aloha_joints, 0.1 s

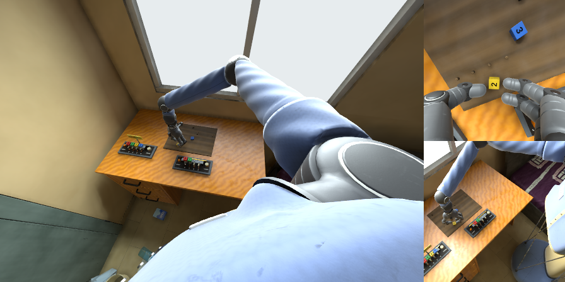R joints 81 25 -113 82 -62 -5 -54, 803 -134 801, 0 0 -100, -93 -37 0, 29, tips 0 -26 158, 15 25 161, -15 25 160. Torso joints 859. Base. Head -30 53. Camera 123 -42 1666, 52 -30 -80, -50 -87 0
[1.411, 0.437, -1.980, 1.433, -1.078, -0.089, -0.949, 0.19, 0.000, -0.026, 0.158, 0.015, 0.025, 0.161, -0.015, 0.025, 0.160, 0.859, 0.000, 0.000, 0.000, -0.520, 0.920]

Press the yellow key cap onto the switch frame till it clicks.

[1.398, 0.426, -1.985, 1.407, -1.072, -0.082, -0.967, 0.19, 0.000, -0.027, 0.158, 0.015, 0.025, 0.161, -0.015, 0.025, 0.160, 0.859, 0.000, 0.000, 0.000, -0.519, 0.919]
